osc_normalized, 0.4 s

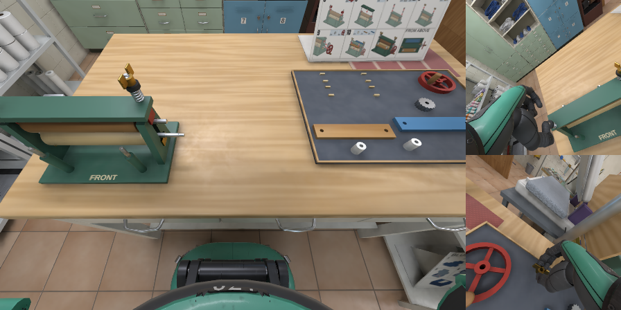R 560 -702 43, 0 -1 -100, 0 -100 1, 10, tips 15 36 124, 24 60 126, 6 60 125, -9 40 62, -21 39 56. L 385 381 276, 1 1 -100, -100 -8 -1, 18, tips 17 -24 107, 17 -70 107, 6 -43 74, -10 -40 66, -21 -39 60. Base. Head 0 46. Camera 180 -1 379, 50 0 -86, 0 -100 0

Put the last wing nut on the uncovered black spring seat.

[-0.038, 0.271, 0.325, -0.002, 0.006, 0.258, 1.00, 0.000, -0.020, 0.014, 0.000, 0.000, 0.000, 0.000, 0.000, 0.000, -0.002, -0.001, -0.018, -0.001, 0.000, -0.017, 0.000, 0.000, 0.000, 0.000, 0.000, 0.000, 0.62, 0.000, 0.000, 0.000, 0.000, 0.000, 0.000, 0.000, 0.000, 0.000, 0.000, 0.000, 0.000, 0.000, 0.000, 0.000, 0.000, 0.000, 0.000, 0.000, 0.000]
